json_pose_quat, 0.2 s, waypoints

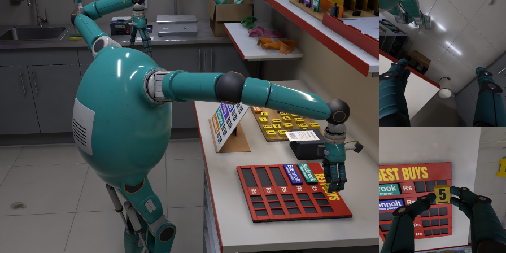R 246 -789 108, 2 -10 -99, -54 -84 8, 26, tips 0 -22 145, 12 21 147, -12 21 147. L 268 365 272, -1 0 -100, -3 100 0, 126, tips 0 75 145, 12 -74 147, -12 -74 147. Base. Camera -695 -1334 822, 53 71 -46, 80 -60 -1
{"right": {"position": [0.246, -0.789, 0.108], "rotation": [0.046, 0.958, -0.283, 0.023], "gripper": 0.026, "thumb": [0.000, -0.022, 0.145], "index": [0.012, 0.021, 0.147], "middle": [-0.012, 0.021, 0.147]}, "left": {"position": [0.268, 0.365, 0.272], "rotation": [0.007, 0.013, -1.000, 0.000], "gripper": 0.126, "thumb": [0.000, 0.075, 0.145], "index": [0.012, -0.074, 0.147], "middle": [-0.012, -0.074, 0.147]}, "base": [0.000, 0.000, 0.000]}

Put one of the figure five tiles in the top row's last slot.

{"right": {"position": [0.245, -0.789, 0.091], "gripper": 0.011, "thumb": [0.000, -0.014, 0.143], "index": [0.012, 0.014, 0.145], "middle": [-0.012, 0.014, 0.145]}, "left": {"rotation": [0.006, 0.014, -1.000, -0.001]}}
